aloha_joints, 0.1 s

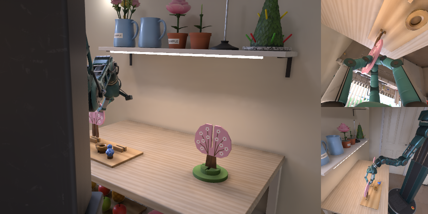R joints 4 24 86 -4 -58 -129, 656 19 1022, 40 41 -82, -75 66 -4, 1, tips 0 -13 152, 6 3 149, -5 3 150. Torso joints 811. Base. Camera -442 -185 1273, 97 -5 -22, -4 -100 2
[0.069, 0.427, 1.500, -0.065, -1.005, -2.258, 0.00, 0.000, -0.013, 0.152, 0.006, 0.003, 0.149, -0.005, 0.003, 0.150, 0.811, 0.000, 0.000, 0.000]

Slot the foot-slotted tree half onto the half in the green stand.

[0.094, 0.396, 1.675, -0.117, -1.153, -2.205, 0.23, 0.000, 0.020, 0.130, -0.024, -0.015, 0.120, 0.025, -0.015, 0.120, 0.811, 0.000, 0.000, 0.000]
